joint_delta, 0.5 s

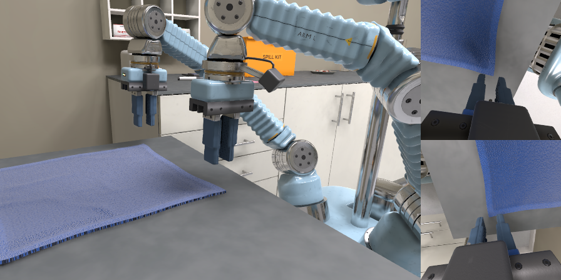R joints 15 33 55 54 -48 109 -74, 554 -242 791, 5 0 -100, 100 9 5, 21. L joints -26 34 10 54 -23 101 -53, 528 46 789, 3 -1 -100, -100 -9 -3, 21. Torso joints 184. Camera 794 441 954, -51 -81 -28, -85 53 2

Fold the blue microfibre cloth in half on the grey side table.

R539513490573518447516500 L523499498587507429511500
